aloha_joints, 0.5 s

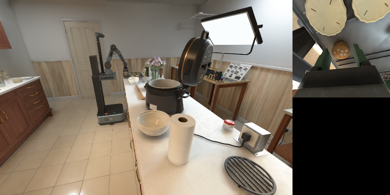R joints -6 17 136 0 27 -75, 370 31 38, 0 0 -100, 99 -16 0, 63. Torso joints 568. Base. Camera 204 -2320 545, 21 89 -40, 97 -24 -1
[-0.099, 0.301, 2.375, 0.004, 0.463, -1.312, 0.67, 0.568, 0.000, 0.000, 0.000]

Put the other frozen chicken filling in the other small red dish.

[-0.099, 0.304, 2.376, 0.004, 0.459, -1.311, 0.48, 0.568, 0.000, 0.000, 0.000]
